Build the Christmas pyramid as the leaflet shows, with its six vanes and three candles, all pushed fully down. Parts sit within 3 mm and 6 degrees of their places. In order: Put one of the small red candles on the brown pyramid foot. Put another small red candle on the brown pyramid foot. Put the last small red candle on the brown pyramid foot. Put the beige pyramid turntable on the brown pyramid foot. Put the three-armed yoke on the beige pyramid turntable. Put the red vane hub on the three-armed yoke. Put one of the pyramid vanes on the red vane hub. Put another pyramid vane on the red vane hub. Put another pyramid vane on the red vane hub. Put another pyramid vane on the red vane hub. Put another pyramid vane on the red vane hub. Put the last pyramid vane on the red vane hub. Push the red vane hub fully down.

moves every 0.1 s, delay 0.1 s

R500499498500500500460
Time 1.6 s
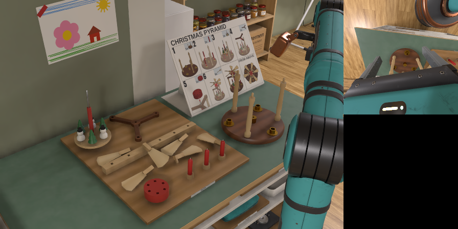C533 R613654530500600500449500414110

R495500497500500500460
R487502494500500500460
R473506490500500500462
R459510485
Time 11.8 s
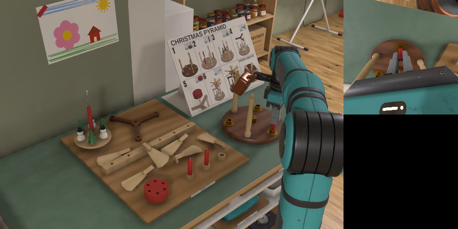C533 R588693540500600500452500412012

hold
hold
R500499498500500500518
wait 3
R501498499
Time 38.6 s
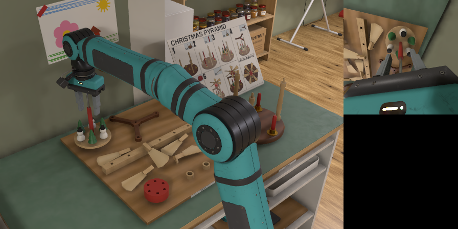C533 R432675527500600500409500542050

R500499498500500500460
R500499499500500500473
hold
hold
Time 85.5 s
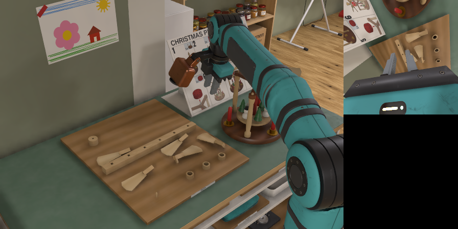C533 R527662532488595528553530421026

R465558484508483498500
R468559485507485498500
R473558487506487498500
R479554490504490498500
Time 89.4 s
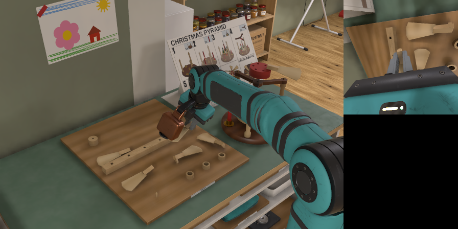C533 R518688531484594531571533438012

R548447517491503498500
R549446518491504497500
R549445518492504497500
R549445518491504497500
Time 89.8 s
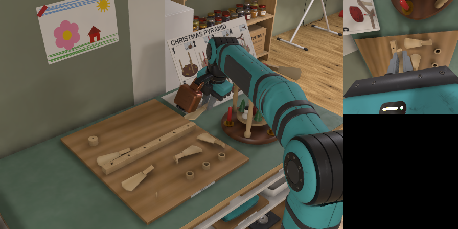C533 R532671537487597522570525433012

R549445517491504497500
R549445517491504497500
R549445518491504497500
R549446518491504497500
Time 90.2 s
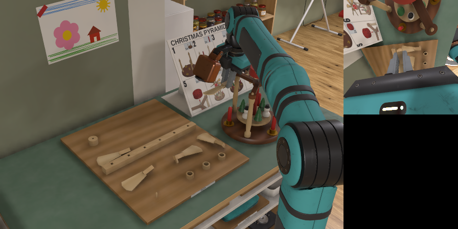C533 R548654543490599513568516428012

R550450518491504497500
R548459517492503497500
R538478513493503497500
R526497508
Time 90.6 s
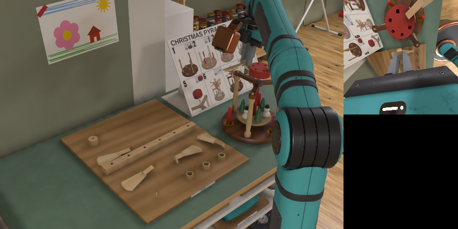C533 R563639549493600504565508424012

R513510504
R506514501
R502512500
R500509499
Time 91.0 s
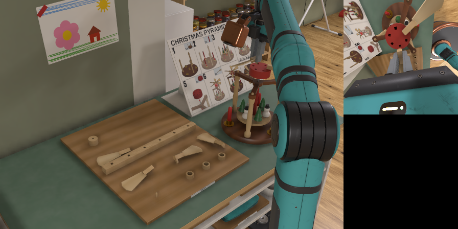C533 R568642551495600501564504423012

hold
hold
hold
hold
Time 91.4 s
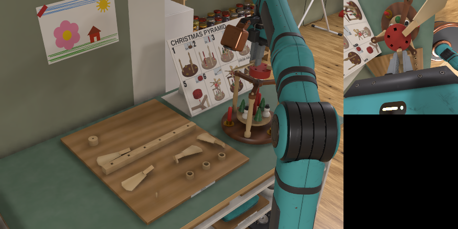C533 R568644551495600501564504423012

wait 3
R501500498
R500502498499500499500
R500503498
R500505498
R500506499
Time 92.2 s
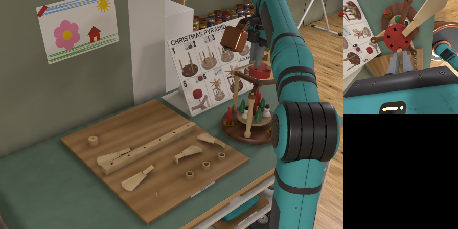C533 R567645551495600500564503423012

R500506498
R500506499
R500506498
R500506499
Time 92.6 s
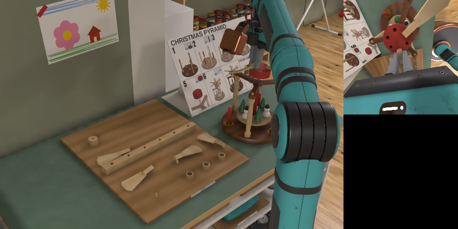C533 R567647551496600500564503423012

R500506499
R500504499
hold
R501500498
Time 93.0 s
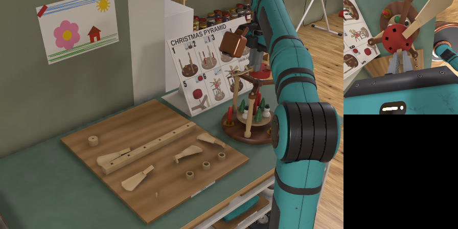C533 R567649551496600500564503423012

hold
hold
R500499499500500500511
hold
hold
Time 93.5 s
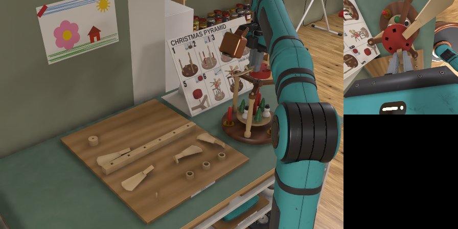C533 R567649551496600500564503423023

hold
hold
R501498498
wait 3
R500490499
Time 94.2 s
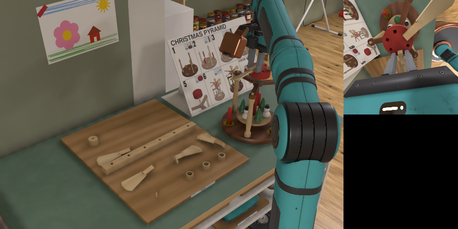C533 R567649551496600500564503423023

R499481497
R491471491501499500500
R480467482503499501503
R466474471505499501500
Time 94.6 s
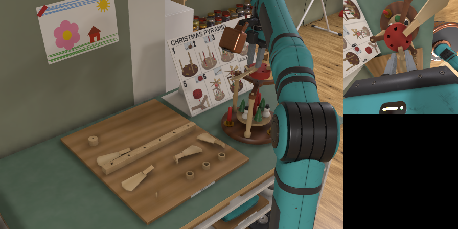C533 R565642549495600501565504424026

R455485462506499501500
R448497457507499502500
R446504455507499502500
R445508455507498502500
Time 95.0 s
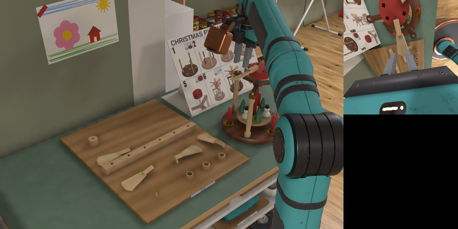C533 R550640537494600508565510425026

R445509455507498502500
R445510455507498503500
R445510454507498503500
R446512454507499503500
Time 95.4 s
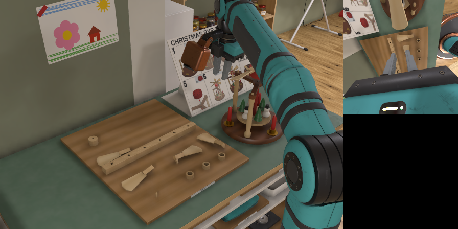C533 R532643523492598516566517427026

R446515455507499502500
R447520456507498502500
R449526458506498502500
R451533460506498503500
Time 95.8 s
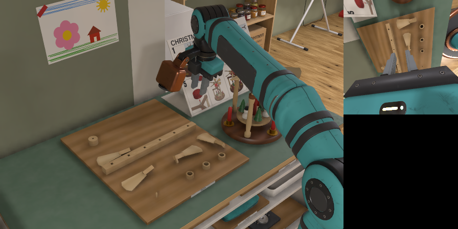C533 R515649510491597523567523429026

R454538462506499503500
R457544464505499502500
R459547466505499502500
R460550467505498502500
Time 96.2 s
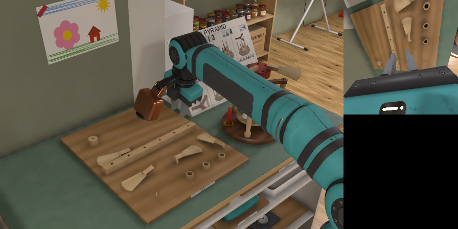C533 R501662498489595529567528432026

R462551468505498502500
R463553469504498502500
R466554471504499502500
R471554476503499502500
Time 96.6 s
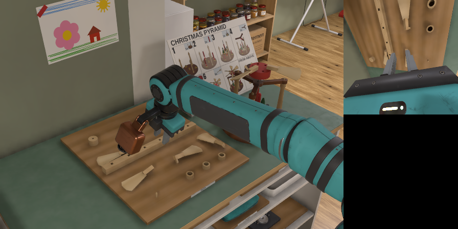C533 R489679488488593534568533434026

R478551481503499501500
R485543490
R492533497
R496519501
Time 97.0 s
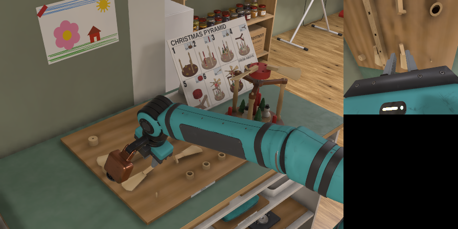C533 R483694484487592537568535436026

R499510501
hold
hold
hold
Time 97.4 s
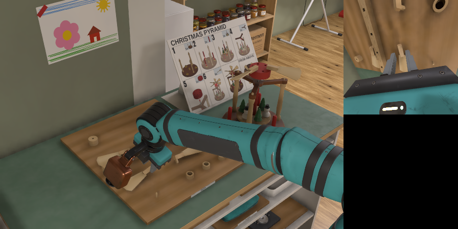C533 R483697485487592536568535436026

hold
R500506503500500501500
R499513506
R499519508
R498520508
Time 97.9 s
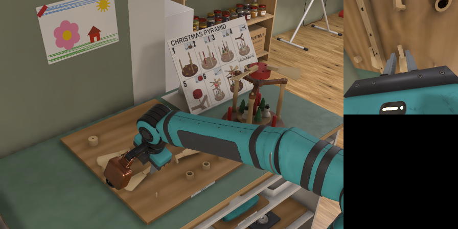C533 R482700486486592536568536436026

R499514506
hold
R500502501
R500500500500500501474
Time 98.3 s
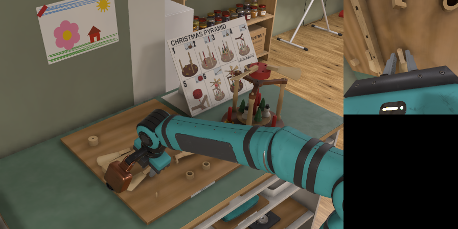C533 R482704488486592536568536436026

hold
hold
hold
R501499499
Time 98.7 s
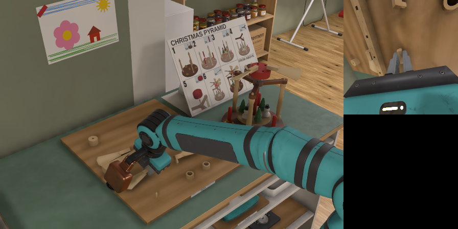C533 R482704488485592536567536436012

R501493498
R502486497
R502479496
R502477495
R502483496
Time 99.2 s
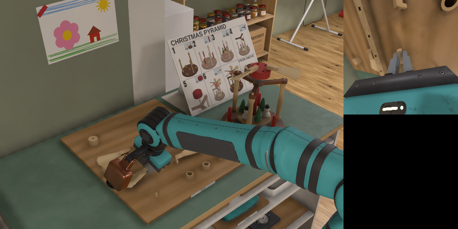C533 R482700487485592536567536436012

hold
hold
hold
hold
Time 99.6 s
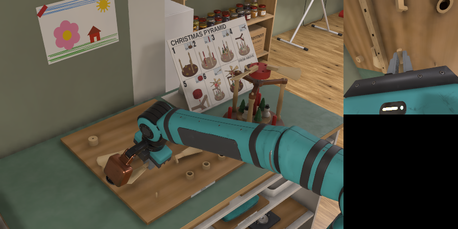C533 R482697486485592536567536436012

R505491503500501500500
R510482508499503501500
R518468515497506501500
R525458521496509502500
R531449525495511502500
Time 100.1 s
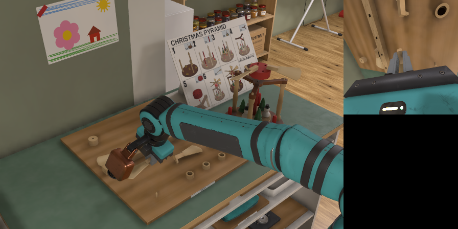C533 R486691489486593535565535432012

R534444527495513502500
R535441528495513502500
R535441529495513502500
R536441530495513502500
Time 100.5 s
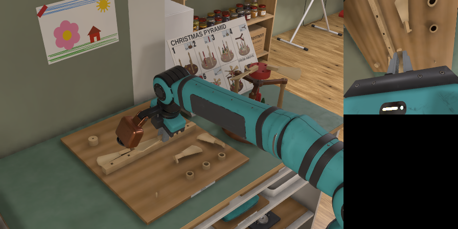C533 R496673498487594531554533422012

R538442531495514502500
R540446533495515502500
R543450536495516501500
R547457539494517501500
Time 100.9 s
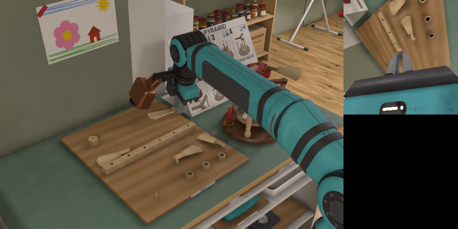C533 R508655508489596527540529413012

R550463541493519501500
R553471544493520501500
R555476545493521501500
R556480546493521501500
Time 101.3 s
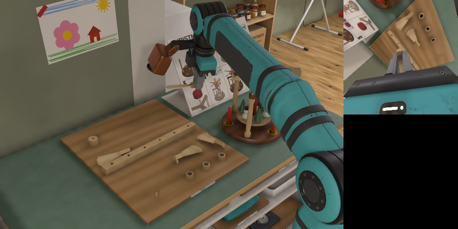C533 R523644522492597521521523405012

R557482546493521501500
R557484547493521500500
R557484547494522500500
R556485547494522499500
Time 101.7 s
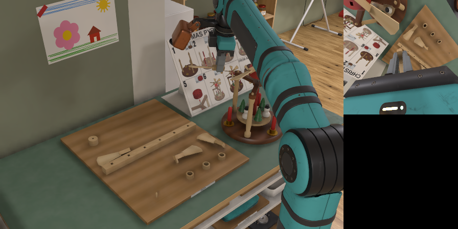C533 R541638537495599515499515401012

R556486546494522499500
R554493545494521498500
R550501541494519498500
R538511531496514498500
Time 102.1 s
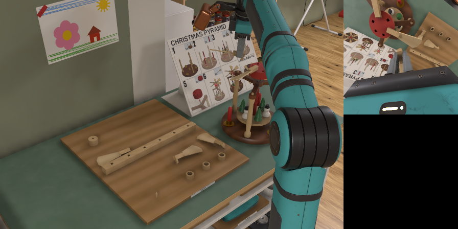C533 R558635552498600509475508403012

R524517519498509499500
R511519508
R504517502
R502513500
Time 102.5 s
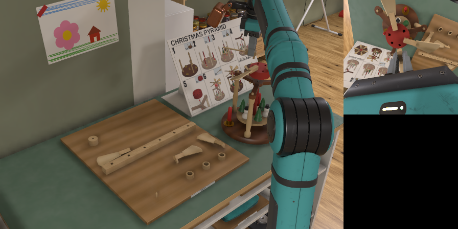C533 R566640559500600506466505406012

R501508500
R501505499
R500502499
hold
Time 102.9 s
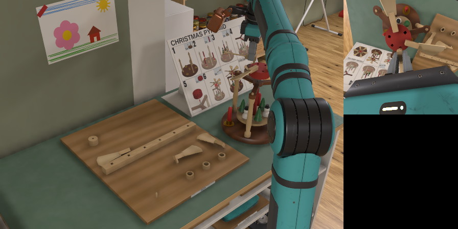C533 R566643559500600506465506406012

hold
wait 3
R500499498
R500501498500500499500
R500503498
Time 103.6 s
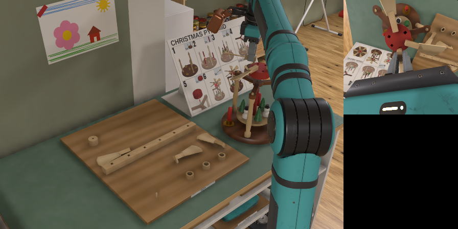C533 R566644559500600506465506406012

R500505499
R500506499501500499500
R501506499
R501506499
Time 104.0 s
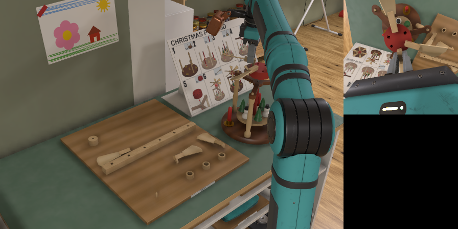C533 R566646559501600506466506406012

R501506499
R500506499
R500506499
R500505498
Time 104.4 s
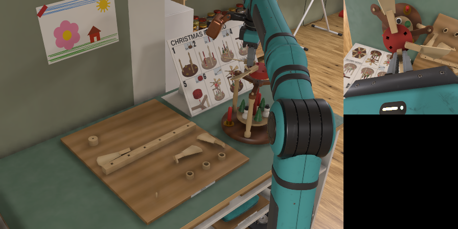C533 R566648559501600507466507406012

hold
hold
hold
R501499499500500500511
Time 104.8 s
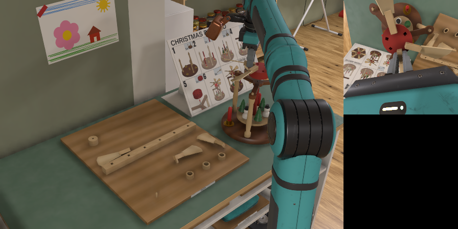C533 R565649559501600507466507406012

hold
R501498499
hold
hold
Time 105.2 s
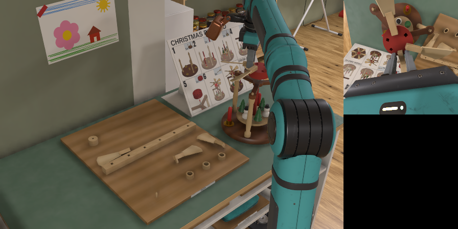C533 R566649559501600507466507406023

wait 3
R500490498
R499479496500501500500
R495464490500503498500
R489455482501505496503
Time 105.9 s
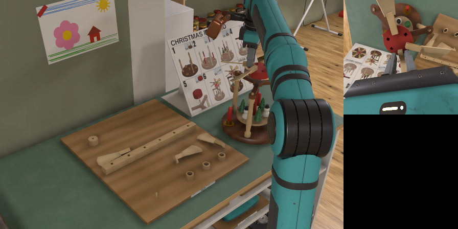C533 R565645559502600507465507407023

R478459469502510493500
R468471457504514490500
R462488448505517488500
R460503445505518487500
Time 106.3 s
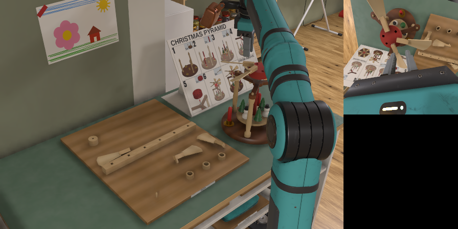C533 R558634549510599508456512411026

R461515446506517488500
R462524448506517488500
R465534451507515489500
R468542455507514490500
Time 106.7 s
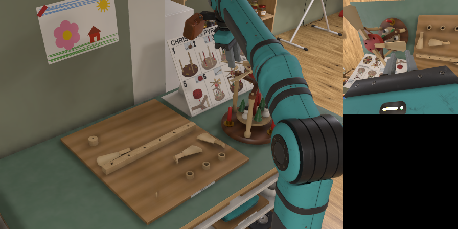C533 R546639533526596511442525423026

R474552463506511493500
R480560471504508495500
R488566481503505497500
R493570489
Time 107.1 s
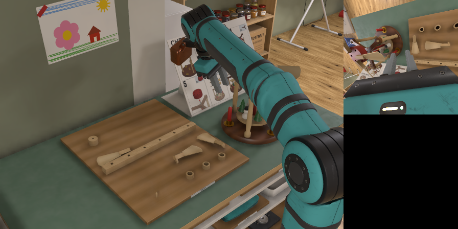C533 R537656522536592513435535432026

R497571494
R499571497
R500568498
R501561498
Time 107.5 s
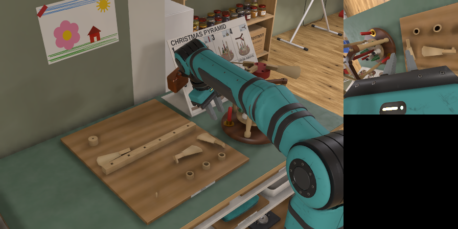C533 R536679520537592513435536433026

R503548499
R504535500
R504520500
hold
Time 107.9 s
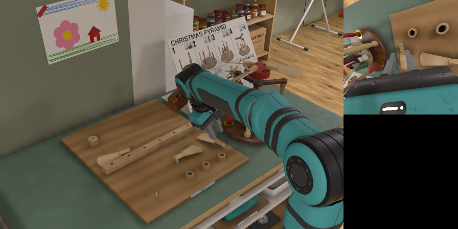C533 R537695520537592513435536433026

R501502499500500500500
hold
hold
R503506500
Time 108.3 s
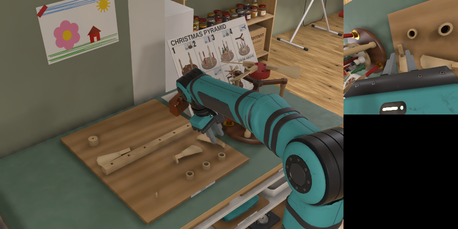C533 R537697520537592513435536433026

R506513501
R509519502
R509520501
R507514501
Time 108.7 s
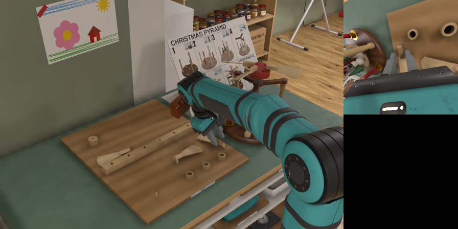C533 R539701521537592513435536433026

hold
R502502499
R500500499500500499474
hold
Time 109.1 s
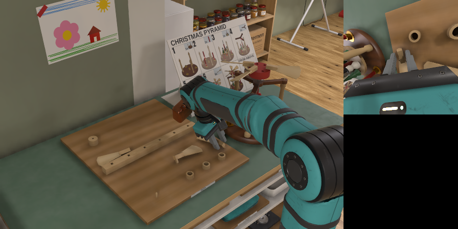C533 R540704521537592513435536433024

R500499499
hold
R500498499
R499492498
R498485498
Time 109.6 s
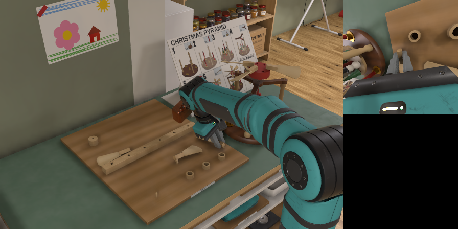C533 R540704521538592513435536433012

R497479497
R497478497
R497483498
hold
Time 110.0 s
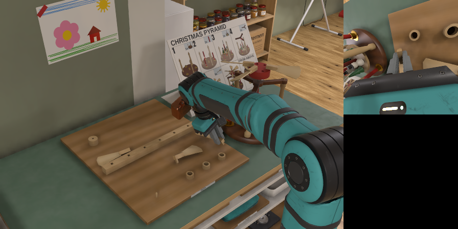C533 R539698521538592513435536433012

hold
hold
hold
R500489499
R500477499
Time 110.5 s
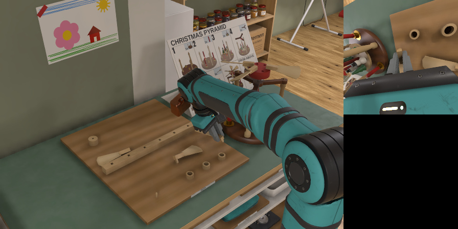C533 R539697521538592513435536433012

R500459499
R501445498
R501434498
R501427498
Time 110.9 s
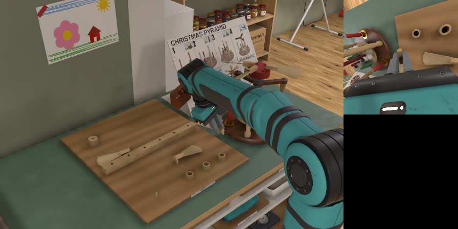C533 R539684521538592513435536433012

R501424499500501500500
R502424501500501501500
R506425506501503502500
R511428512501505504500
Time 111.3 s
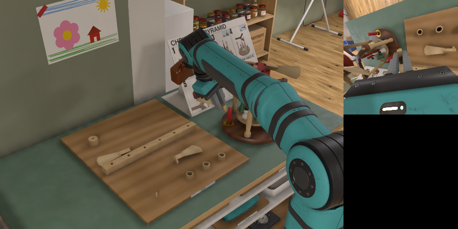C533 R539661521537592513434536434012

R518433522502508506500
R525441531502511509500
R532451541502514511500
R537460547502517513500
